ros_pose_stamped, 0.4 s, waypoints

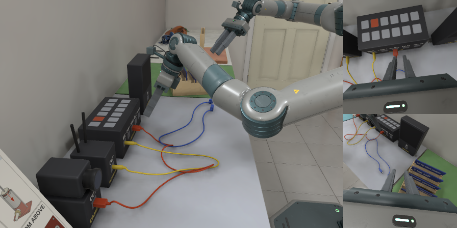R 573 -332 224, 58 40 -71, 57 -82 0, 31. L 804 84 107, 45 0 -89, 0 -100 0, 21. Base. Camera 609 956 533, 12 -89 -44, -99 -13 0
right_pose: {position: {x: 0.5729, y: -0.3324, z: 0.2241}, orientation: {x: -0.881, y: -0.278, z: -0.366, w: 0.114}}
right_gripper: {position: 0.0307}
left_pose: {position: {x: 0.8042, y: 0.0837, z: 0.1068}, orientation: {x: 0.972, y: 0.000, z: 0.233, w: 0.000}}
left_gripper: {position: 0.0211}
base: {forward: 0.0000, left: 0.0000, turn_left: 0.000}

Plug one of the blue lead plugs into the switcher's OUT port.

right_pose: {position: {x: 0.5729, y: -0.3322, z: 0.2241}, orientation: {x: -0.881, y: -0.278, z: -0.366, w: 0.114}}
left_pose: {position: {x: 0.8041, y: 0.0837, z: 0.1071}, orientation: {x: 0.972, y: 0.000, z: 0.234, w: 0.000}}
base: {forward: -0.0086, left: -0.0813, turn_left: -0.002}
